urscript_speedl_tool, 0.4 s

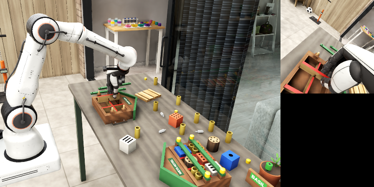R -124 632 1269, -1 100 -1, -44 0 90, 2, tips 22 49 176, 34 73 178, 9 73 177, -15 61 79, -31 60 72. Base. Camera 720, 2 44 90, 100 -4 0

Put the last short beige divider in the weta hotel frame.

speedl(in_tool([0.000, 0.001, 0.022, 0.00, 0.00, 0.00]), a=5)
rq_move(255)
set_thumb([0.000, 0.000, 0.000])
set_index([0.000, 0.000, 0.000])
set_middle([0.000, 0.000, 0.000])
set_ring([0.000, 0.000, 0.000])
set_little([0.000, 0.000, 0.000])
set_base([0.000, 0.000, 0.000])
